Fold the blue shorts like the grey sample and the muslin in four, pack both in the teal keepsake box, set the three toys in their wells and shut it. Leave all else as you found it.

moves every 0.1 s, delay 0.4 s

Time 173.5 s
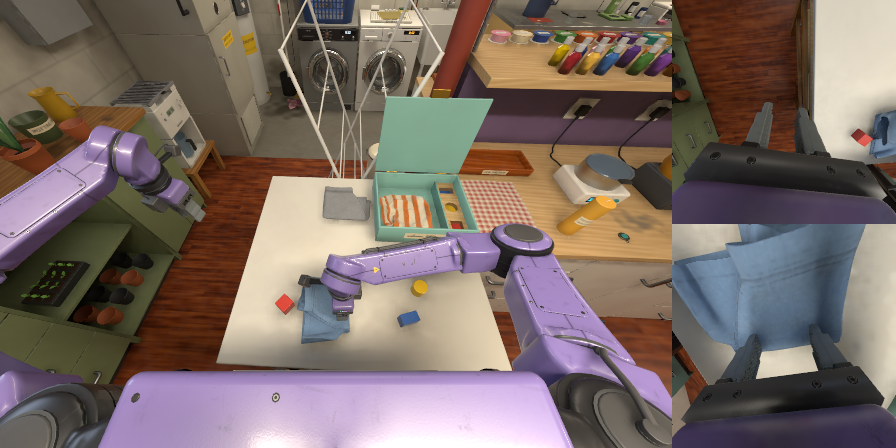C555 R500660296500600500497500600068e583595303 L403617341504599513595501469033e365571259 E500555

hold
hold
R501506501500500500492
hold
R501506501500500500492
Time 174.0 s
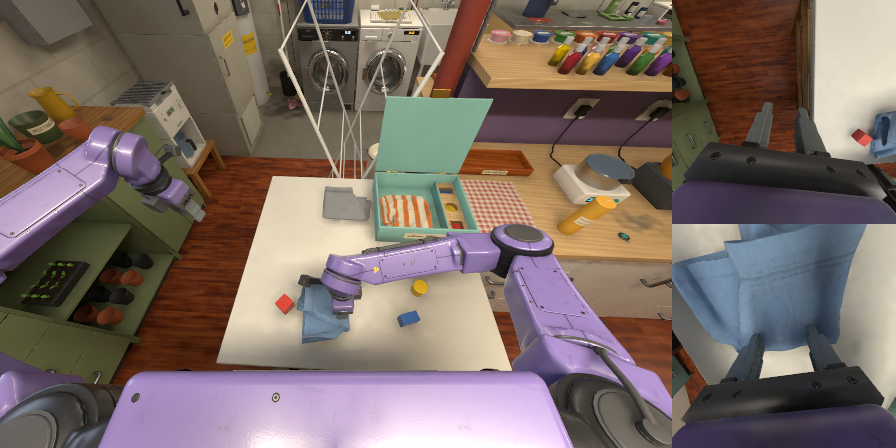C555 R500660296500600500497500600060e583595303 L403617341504599513595501469033e365571259 E500555

hold
R501506501500500499492
hold
R501505500500500499490
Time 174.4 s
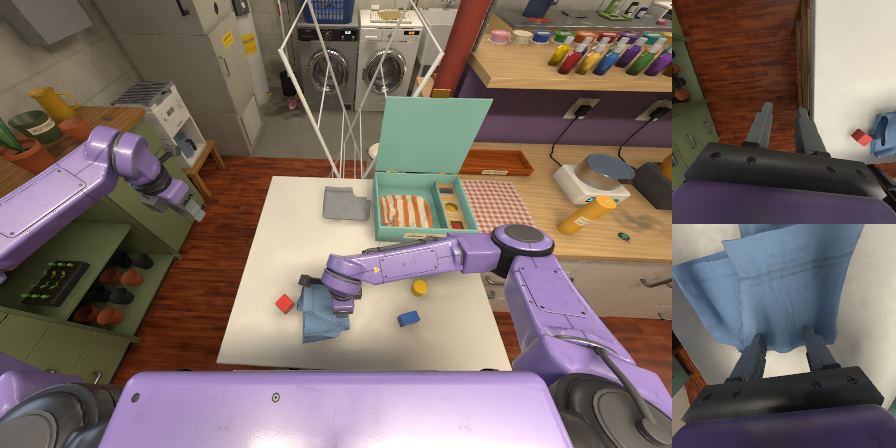C555 R500660296500600500497500600046e584595303 L403617341504599513595501469033e365571259 E500555

R501505500500500500490
R501505500500500500492
hold
R501506500499500500490
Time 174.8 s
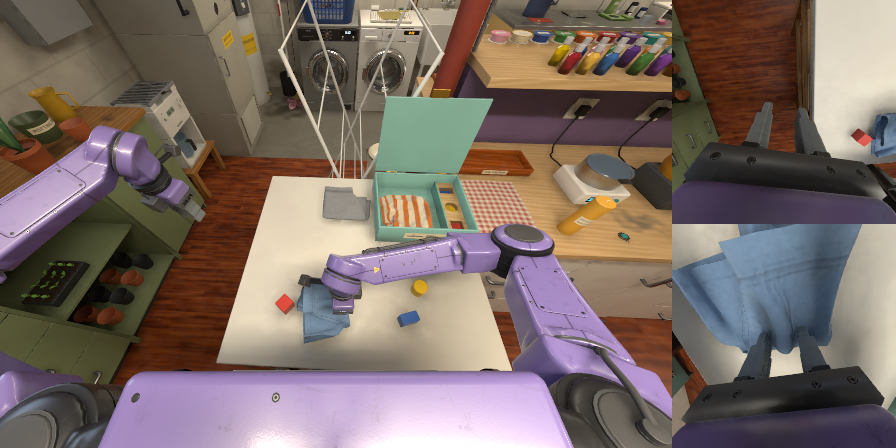C555 R500660296500600500497500600030e583595303 L403617341504599513595501469033e365571259 E500555

hold
R501506500499500499491
hold
R501506500500500499494
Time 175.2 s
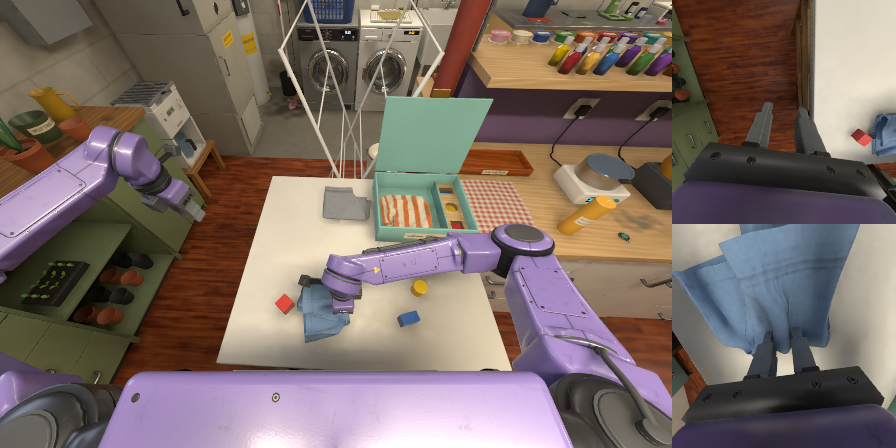C555 R500660296500600500497500600017e584595303 L403617341504599513595501469033e365571259 E500555

R501506500500500499494
R501506500500500500494
hold
hold
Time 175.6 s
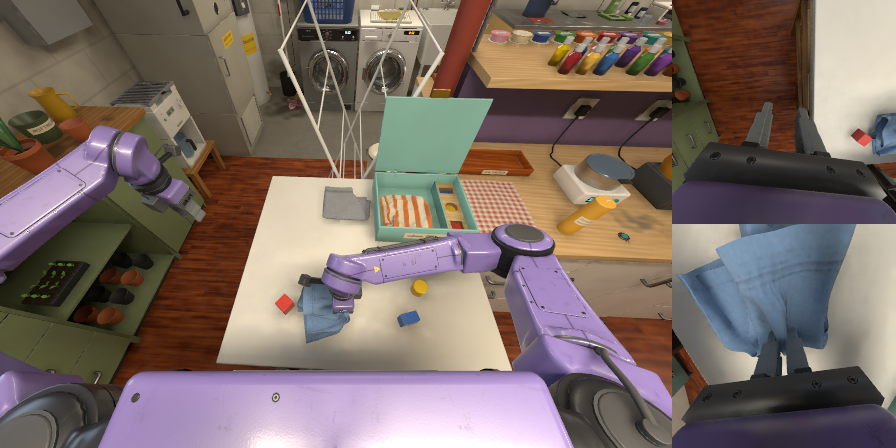C555 R500660296500600500497500600013e583595303 L403617341504599513595501469033e365571259 E500555

hold
hold
hold
R502499500
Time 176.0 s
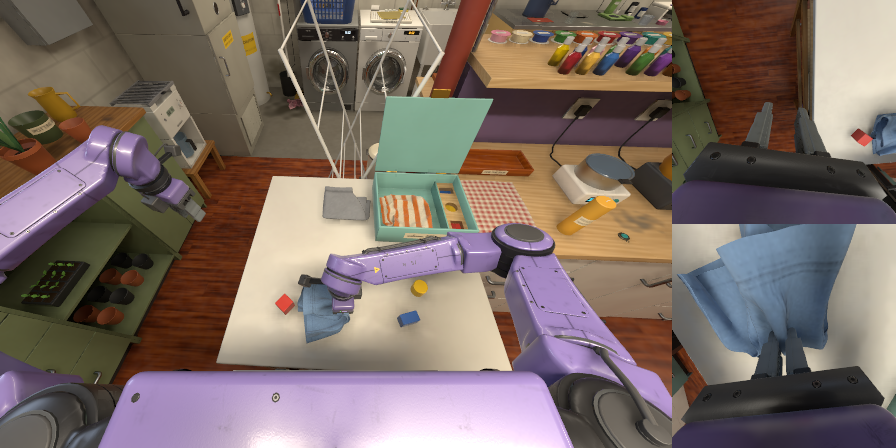C555 R500660296499600501497499600012e584595303 L403617341504599513595501469033e365571259 E500555

R503493501
R504487502
R503483502e503494501
R503481501
R503480501
R503480502
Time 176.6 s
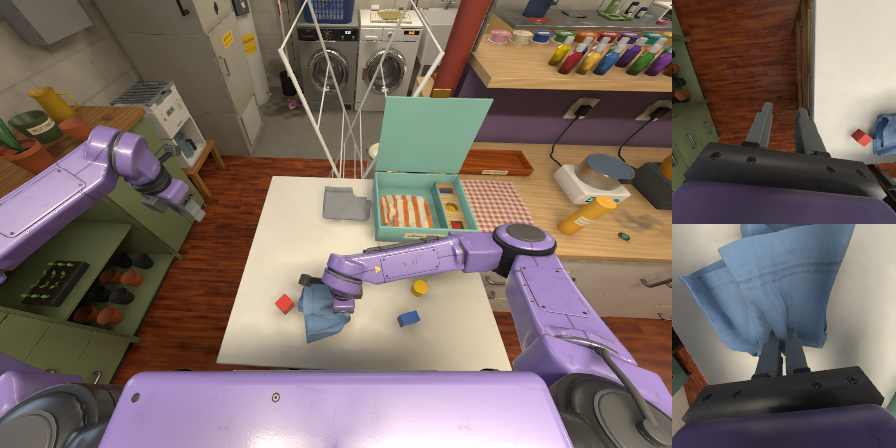C555 R501659296499600500497500600011e584594303 L403617341504599513595500469033e365571259 E500555

R503480501
R502481501
R502482501
R502487501
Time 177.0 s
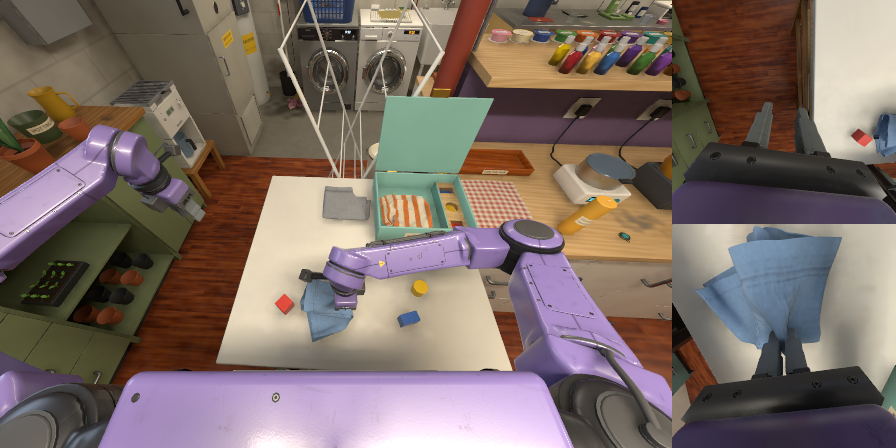C555 R502651297500600500497500600011e586591303 L403616341504599513595501469033e365571259 E500555

hold
hold
hold
hold
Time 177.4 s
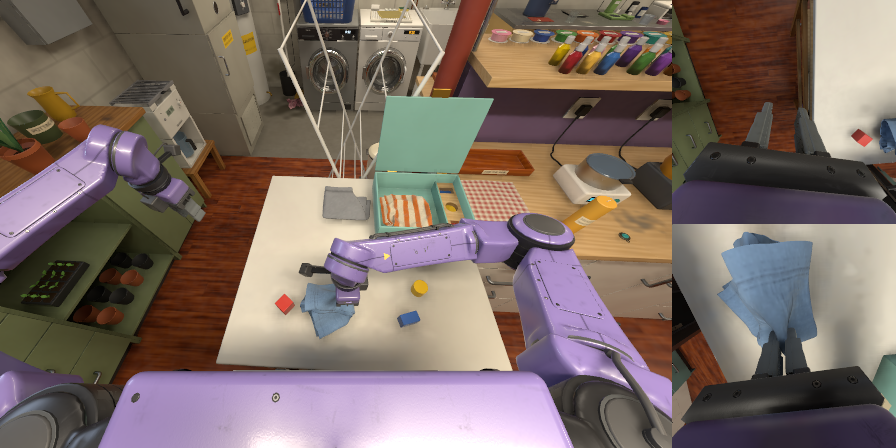C555 R502646297500600500497500600011e586588304 L403616341504599513595500469033e365571259 E500555

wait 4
R500490501
R501480503
R501473505
R502473507
R503474510
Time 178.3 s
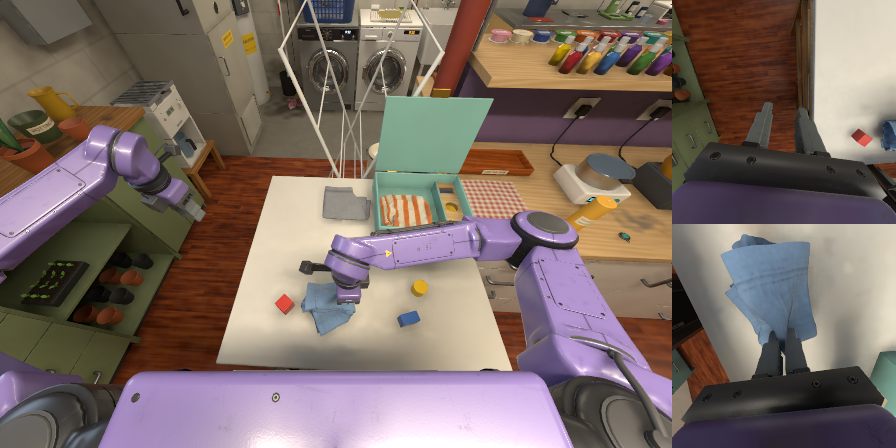C555 R503644297500600500497500600011e586587304 L403617341504599513595500469033e365571259 E500555

R504475513
R505476514
R505478516e504489499
R505479519e503491499
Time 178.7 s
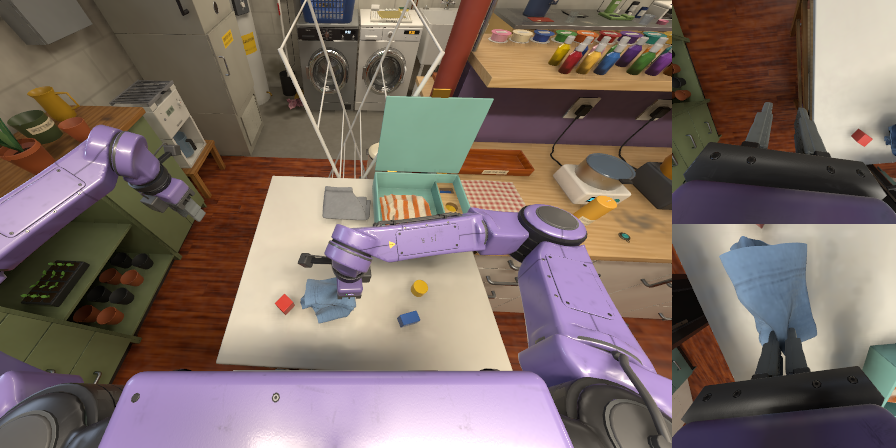C555 R503635299500600500497500600011e587581305 L403617341504599513595500469033e365571259 E500555

R504480523
R503481529
R503481535
R502481541
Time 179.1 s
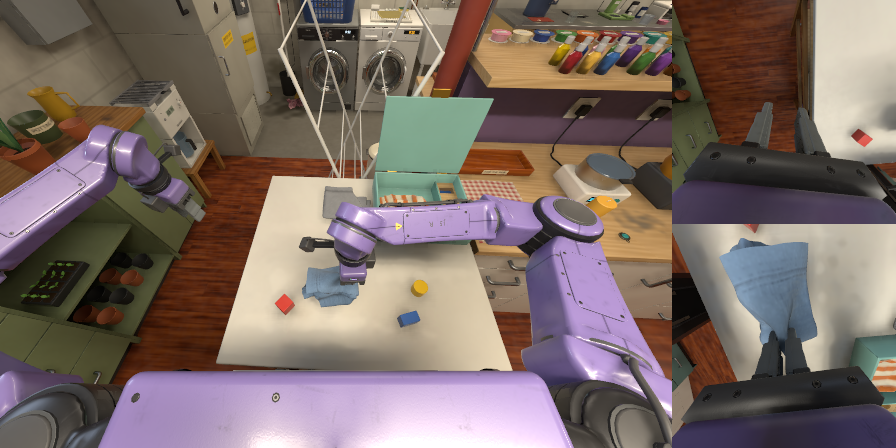C555 R505628304500600500497500600011e589577304 L403617341504599513595500469033e365571259 E500555

R503482544
R503484546
R504487547
R505490546
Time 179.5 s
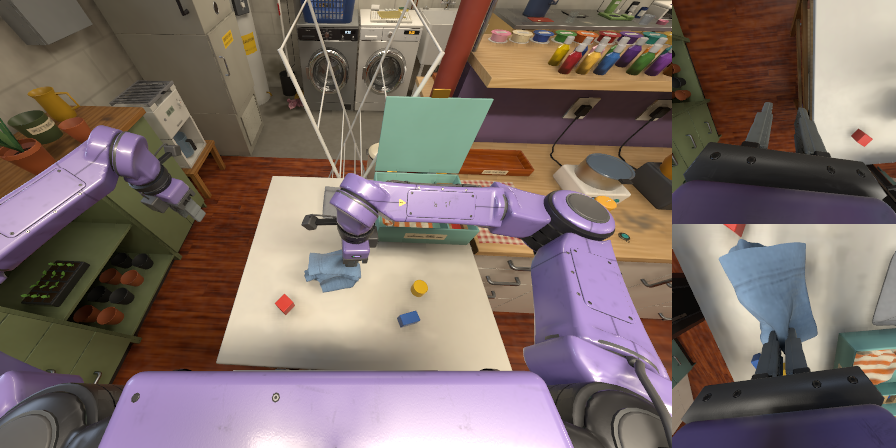C555 R506622313500600500497500600011e589574304 L403617341504599513595500469033e365571259 E500555

R506493544
R507496541501501499500
R508498540501502499500
R509499538e490501504
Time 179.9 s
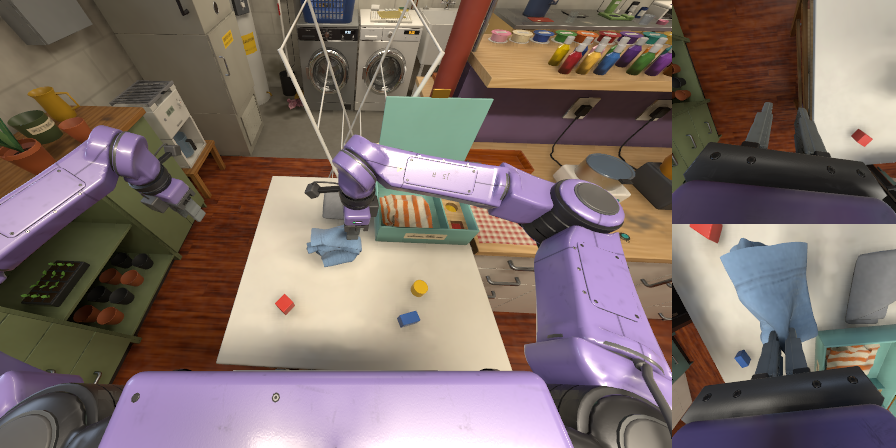C555 R507616328500600499497501600011e587569305 L403617341504599513595501469033e365571259 E500555

R509500538500502500500e491501503
R509500537500503500500
R509500537
R509499537501503500500
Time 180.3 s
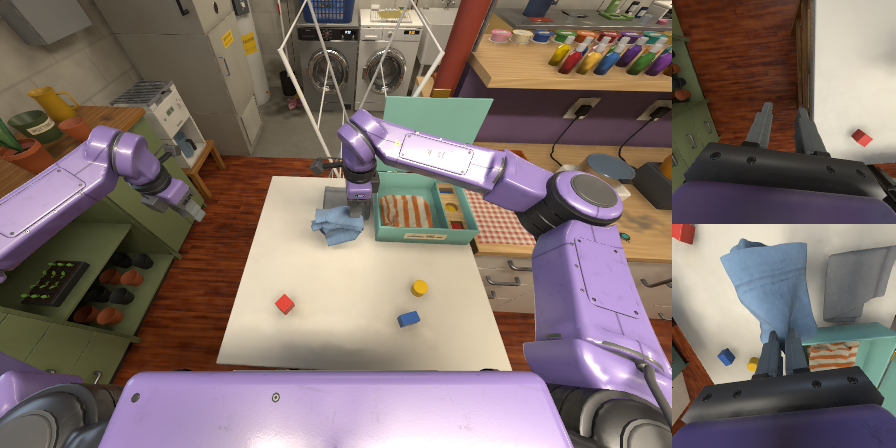C555 R509614345501600500498500600011e583566307 L403617341504599513595501469033e365571259 E500555

R509499537
R510500536501503500500
R510500536
R510499536501503500500
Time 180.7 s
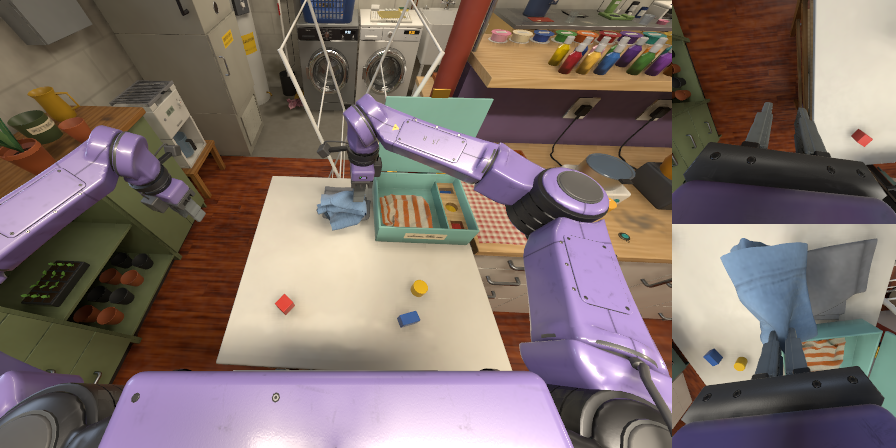C555 R512614357501600499501501600011e578565308 L403617341504599513595501469033e365571259 E500555

R510499534
R507499523501502500500
R504500512
hold
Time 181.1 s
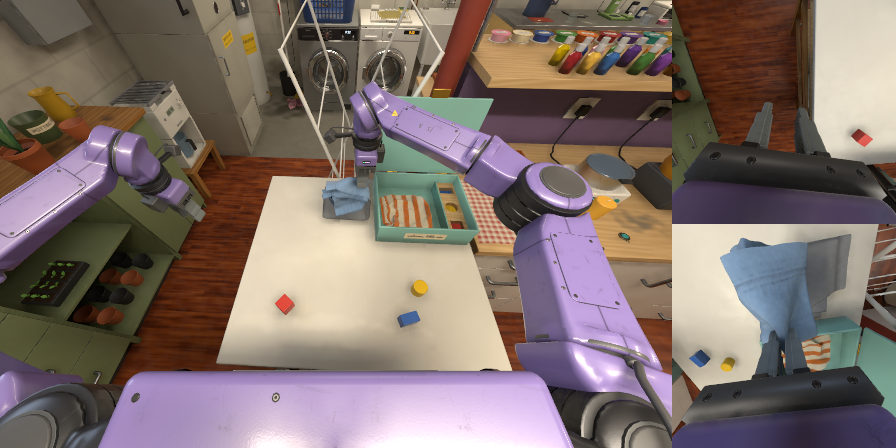C555 R515614369500600499503501600011e574565309 L403617341504599513595501469033e365571259 E500555

hold
hold
hold
hold
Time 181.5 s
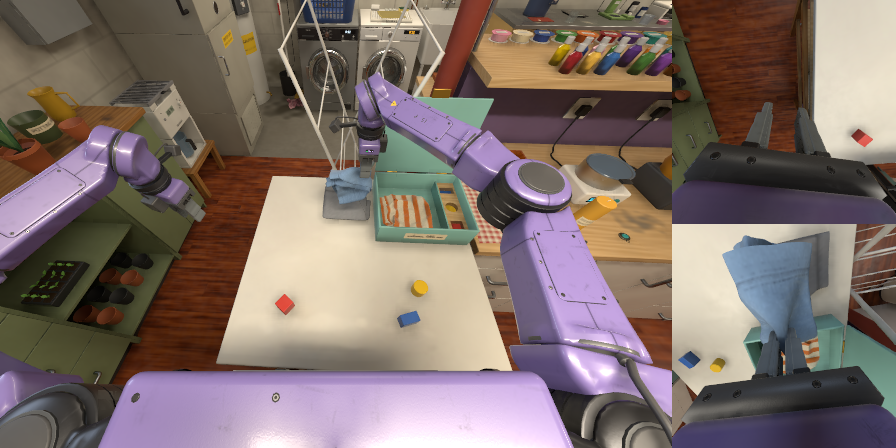C555 R518614378500600500506500600011e568564310 L403617341504599513595500469033e365571259 E500555

hold
hold
hold
hold
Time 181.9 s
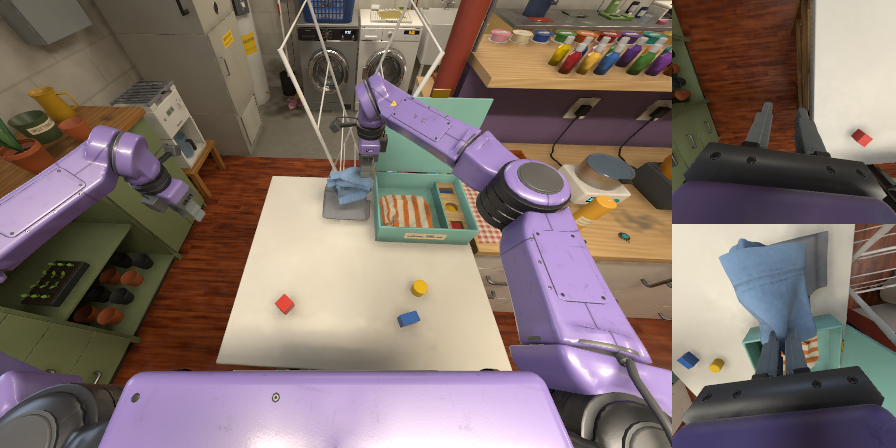C555 R518614378500600500506500600011e568564310 L403617341504599513595501469033e365571259 E500555

hold
hold
hold
hold
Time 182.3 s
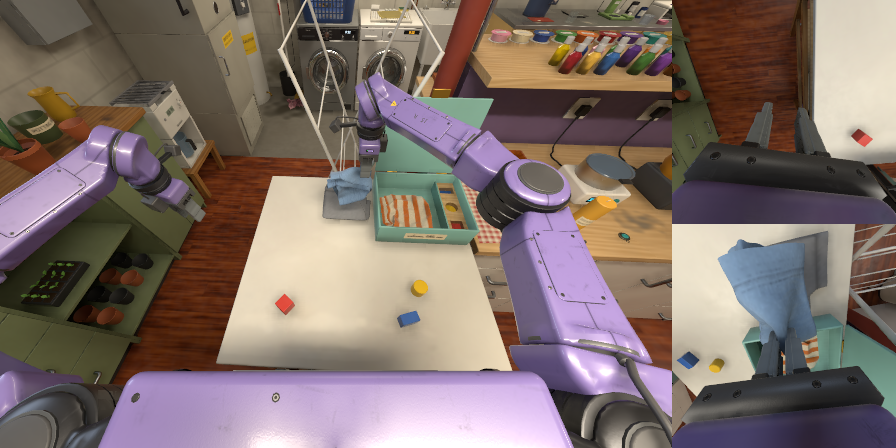C555 R518614378500600500506500600011e568564310 L403617341504599513595500469033e365571259 E500555

hold
hold
hold
hold
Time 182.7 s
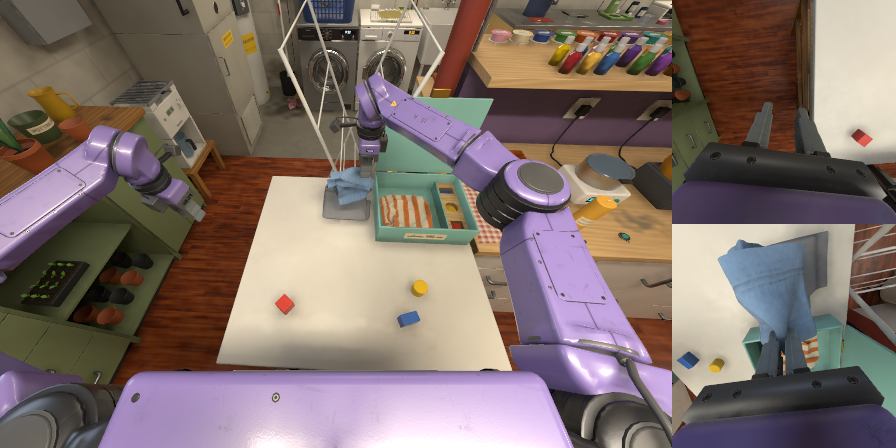C555 R518614378500600500506500600011e568564310 L403617341504599513595500469033e365571259 E500555

hold
hold
hold
R513496497500501500500
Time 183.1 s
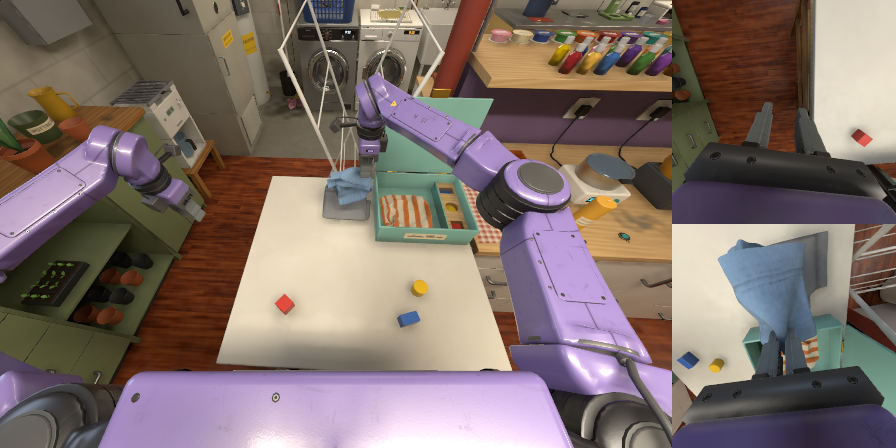C555 R518614378500600500506500600011e568564310 L403617341504599513595500469033e365571259 E500555

R526493494500502500500
R536492492500503501500
R539493490500503501500
R539494490500503500500
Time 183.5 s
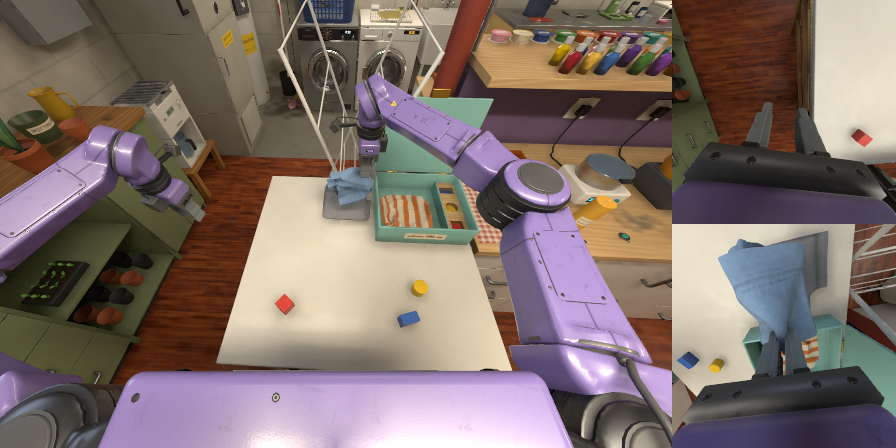C555 R518614378500600500506500600011e568564310 L403617341504599513595500469033e365571259 E500555

R538496489499503500500
R539499488e534502486
R541501487e535504484
R543503487e535505482
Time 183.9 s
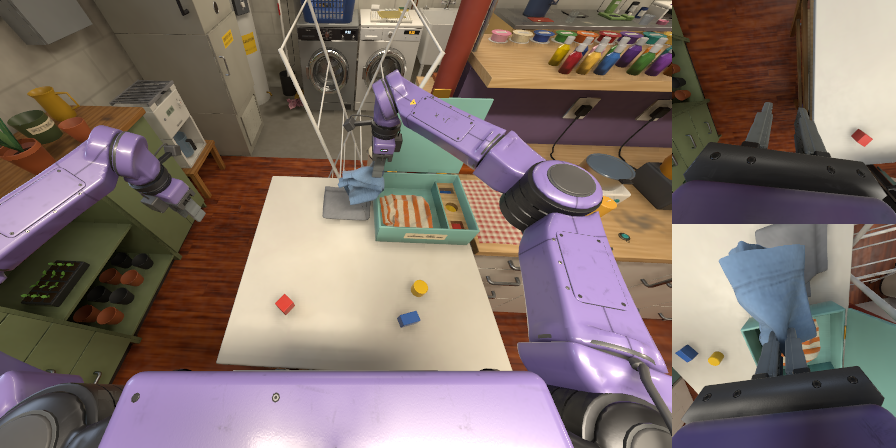C555 R528612376500600500508500600011e578563308 L403617341504599513595500469033e365571259 E500555

R543504487
R538506488
R532508489
R524511492
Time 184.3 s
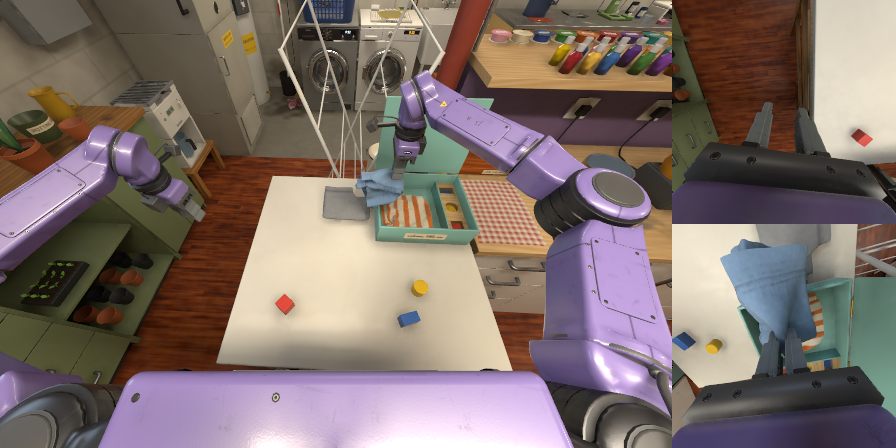C555 R543612371500600500511500599011e593564302 L403617341504599513595500469033e365571259 E500555

R518514494
R514519496
R511523497
R509526497
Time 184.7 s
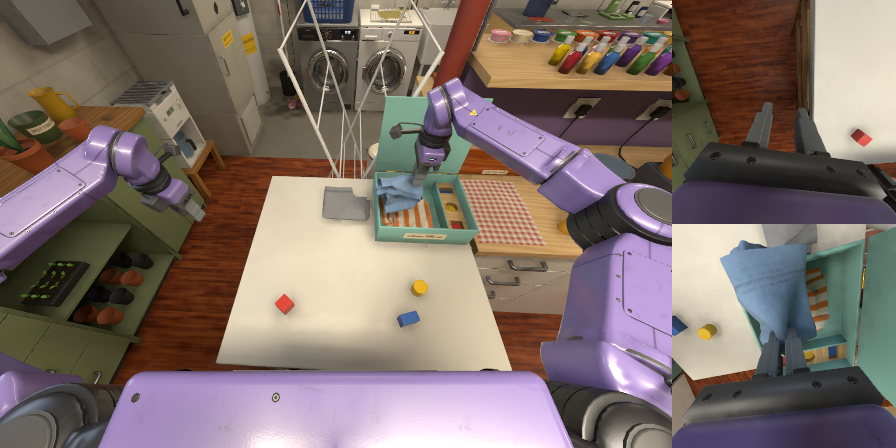C555 R555614368500600500511500599011e600565297 L403617341504599513595500469033e365571259 E500555

R508527497
R507526497
R506523498
R505520501
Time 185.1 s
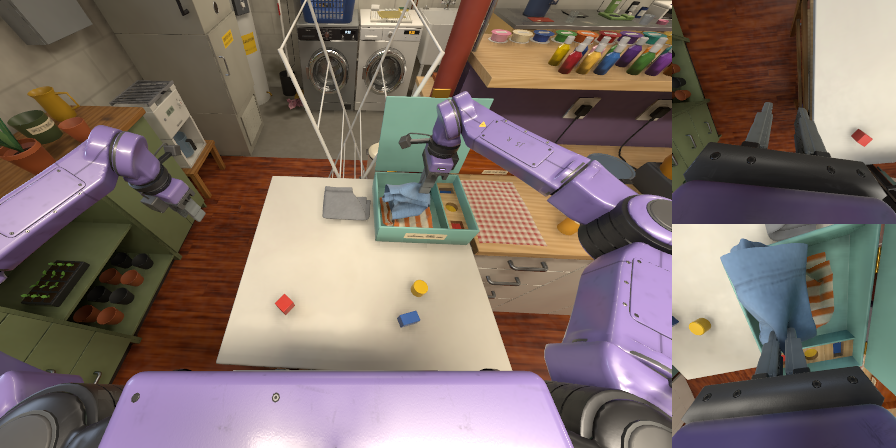C555 R560620366500600499511501599011e604567294 L403617341504599513595500469033e365571259 E500555

R505516503
R505514506
R506512508
R507512511
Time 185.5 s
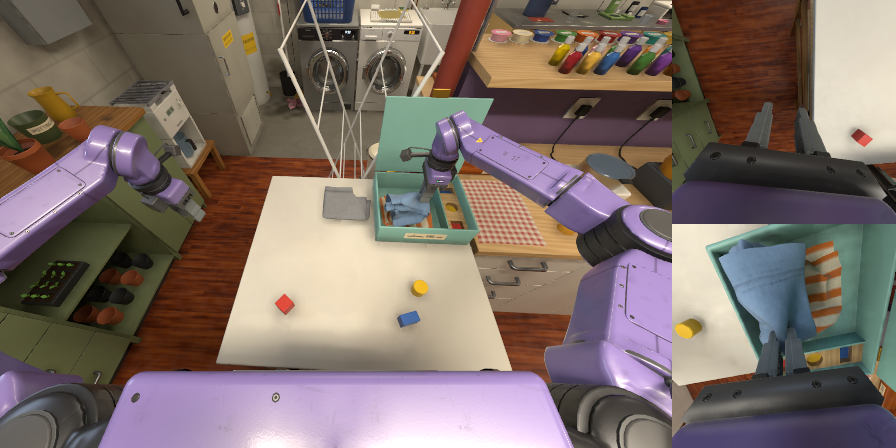C555 R563629365500600499511501599011e606571293 L403617341504599513595500469033e365571259 E500555

R508512512
R509512514
R510512515
R509513516
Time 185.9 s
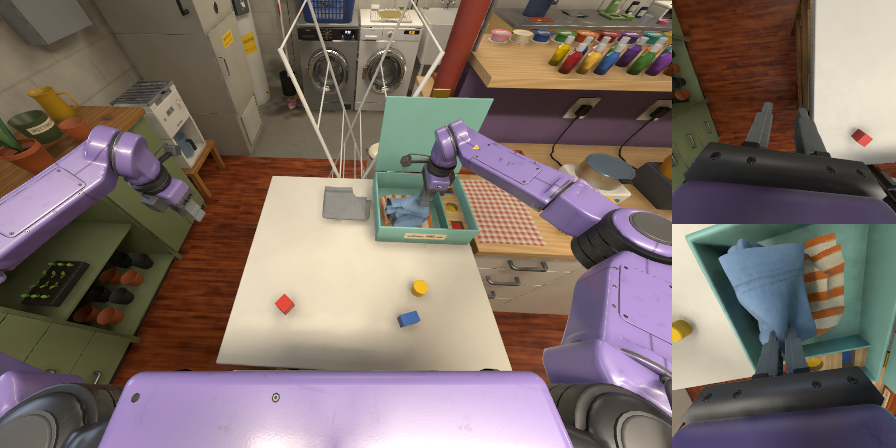C555 R565635367500600499511501599011e605574294 L403617341504599513595500469033e365571259 E500555

R509513515
R508514515
R508513515
hold
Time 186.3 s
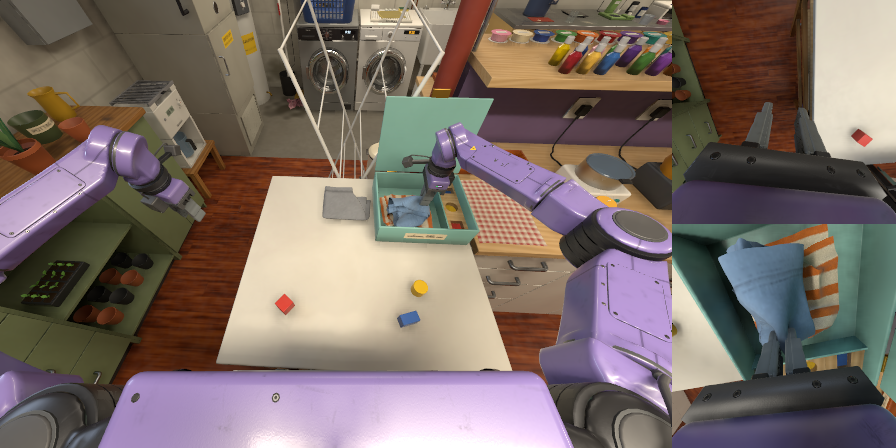C555 R568639372500600499511501599011e602575296 L403617341504599513595501469033e365571259 E500555

R503504505
hold
hold
hold
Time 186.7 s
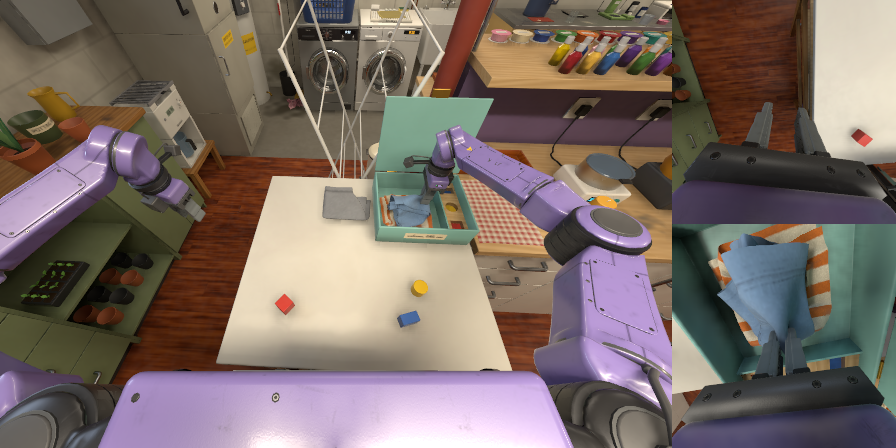C555 R571644377500600499511501599011e598577299 L403617341504599513595501469033e365571259 E500555

hold
R502507503
R504513505
R504517505
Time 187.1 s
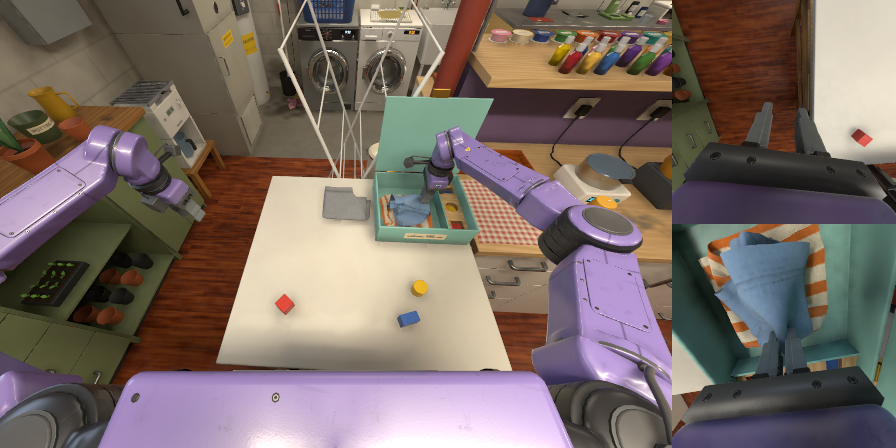C555 R571644378500600500511500599011e598578299 L403617341504599513595501469033e365571259 E500555

R504516504
R503515502e497511500
R503514501
R502513500
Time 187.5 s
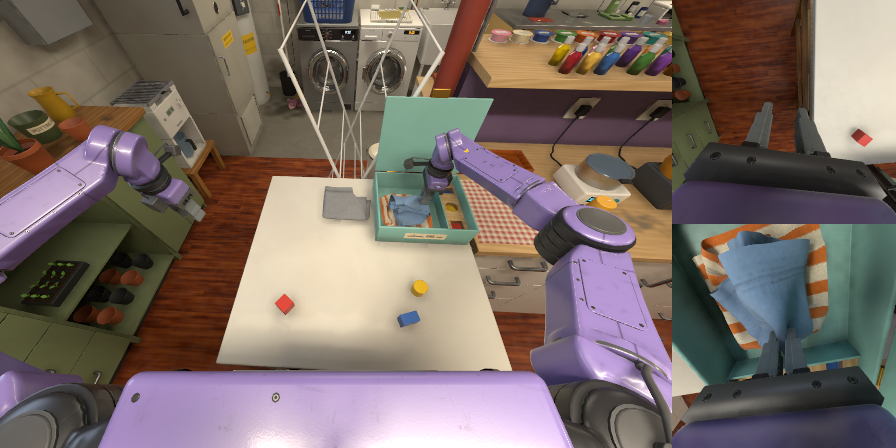C555 R572647379500600499511501599011e597579300 L403617341504599513595500469033e365571259 E500555

R502512500
R502510500
R502510499
R501509499
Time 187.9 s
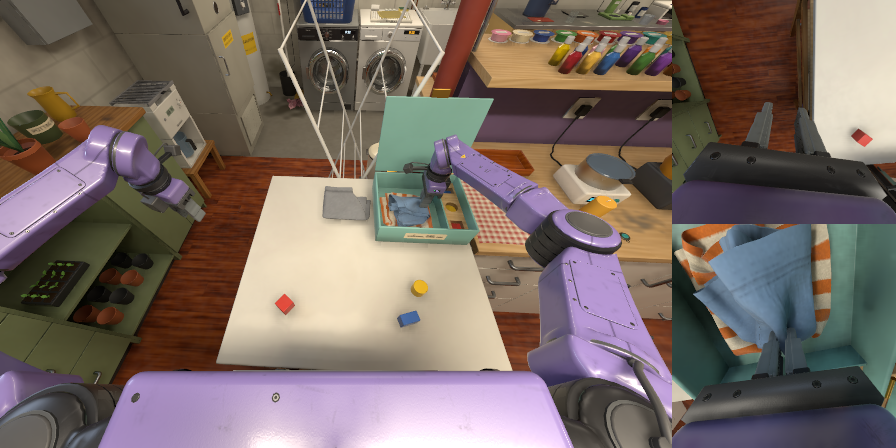C555 R573652379500600499511501599011e596582300 L403617341504599513595500469033e365571259 E500555

R502509499
hold
hold
hold
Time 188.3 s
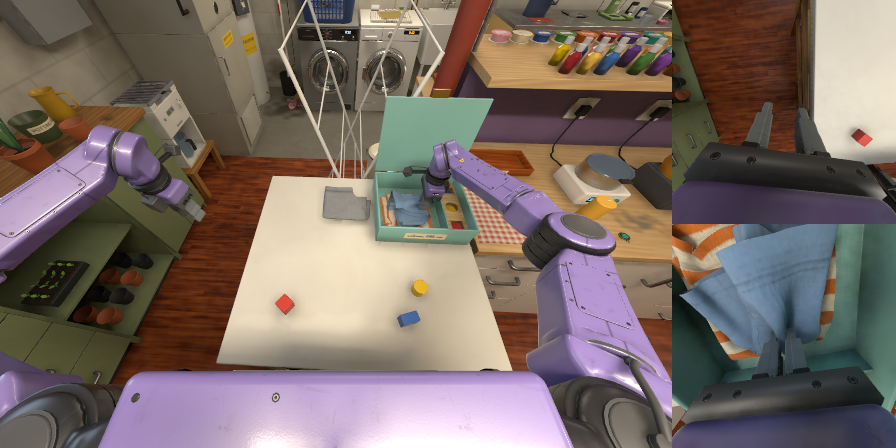C555 R573655380499600500511500599011e595584300 L403617341504599513595500469033e365571259 E500555

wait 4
R502506500500500499510
R503505500500500499505
R502504501
R502503501499500499507
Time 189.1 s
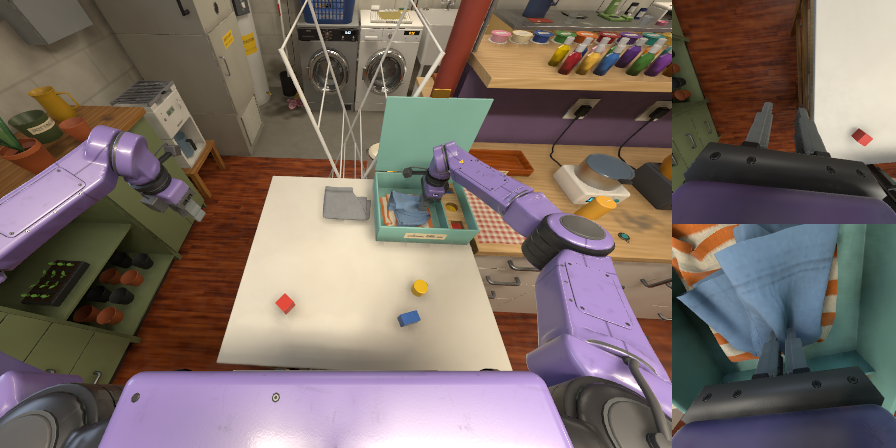C555 R574655380499600500511500599011e596584300 L403617342504599513595500469033e365571260 E500555

R502502501499500499514
hold
R501501501500500500508
hold
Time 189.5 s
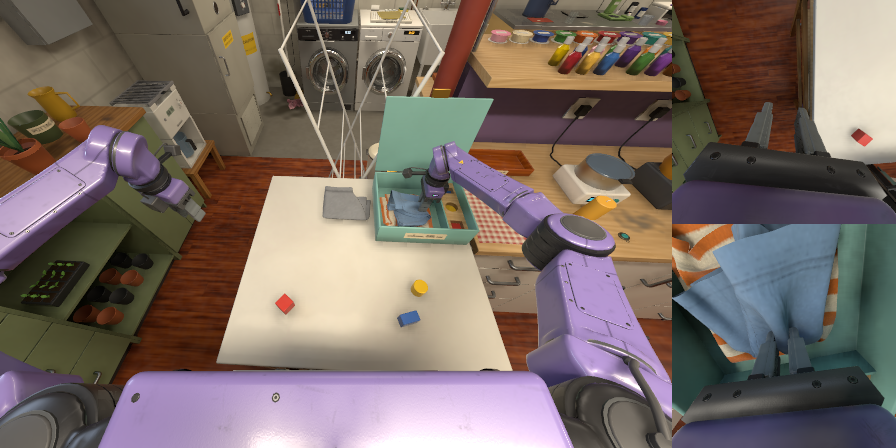C555 R573656380499600501511500599017e596584300 L403617341504599513595500469033e365571259 E500555

R500501501500500500508
hold
R500501501500500499508
hold
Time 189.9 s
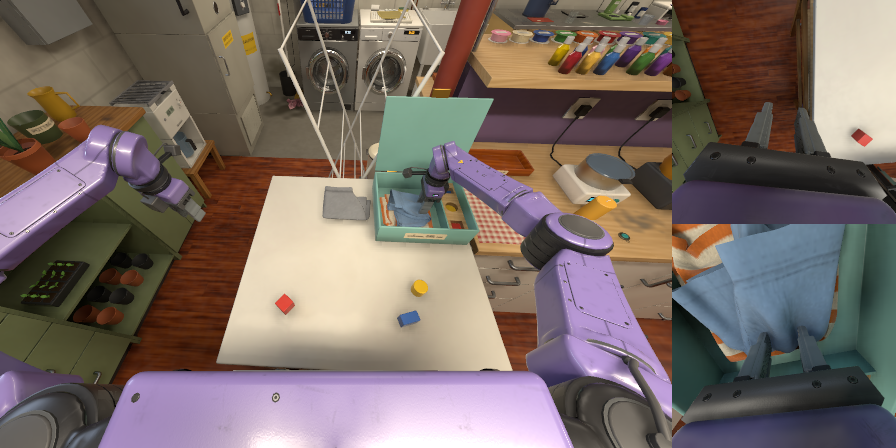C555 R574656380500600500511500599039e595584300 L403617341504599513595500469033e365571259 E500555

R500501501500500500508
hold
R500501502500500500508
hold
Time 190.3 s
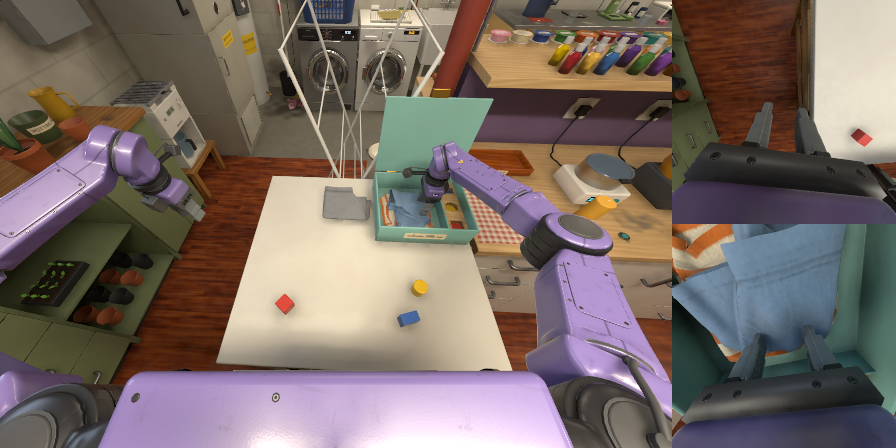C555 R574656380500600500511500599054e595584300 L403617341504599513595500469033e365571259 E500555

hold
hold
hold
hold
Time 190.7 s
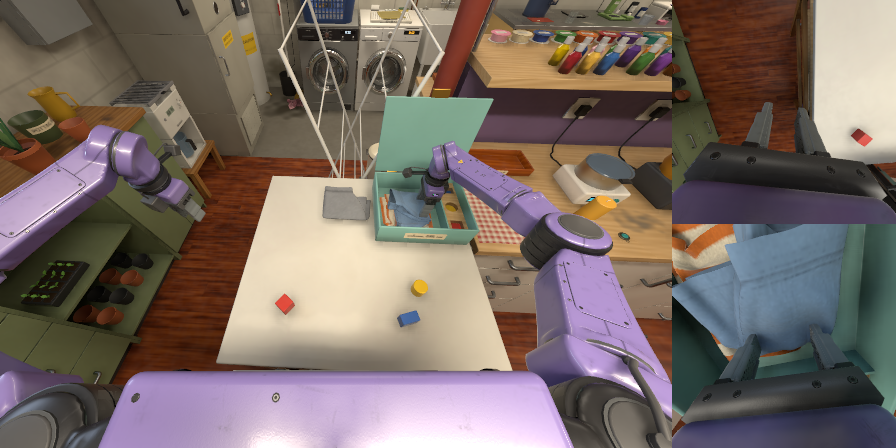C555 R574656380500600500511500599070e594584301 L403617341504599513595501469033e365571259 E500555

R501492501
R501484500
R500476500
R500472499
R500468497
R500467494
